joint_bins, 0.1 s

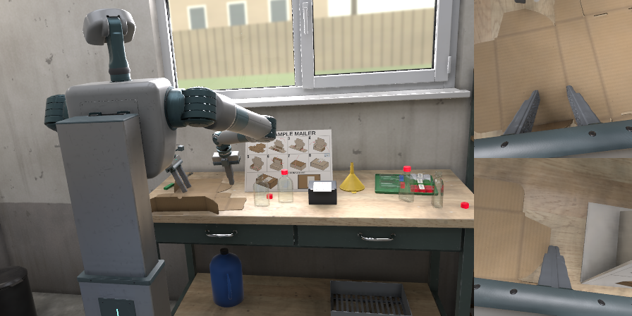R joints 68 23 -88 73 56 -70 56, 754 -154 33, 29 -5 -95, -1 -100 5, 0. L joints 65 22 -83 63 89 -62 -54, 709 73 18, 1 -39 -92, -100 -1 0, 57. Torso joints 880. Base. Camera -1142 -631 690, 94 22 -26, 20 -98 -8

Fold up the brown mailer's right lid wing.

128 128 128 127 128 128 128 0 128 128 128 128 128 128 128 113 128 128 128 128
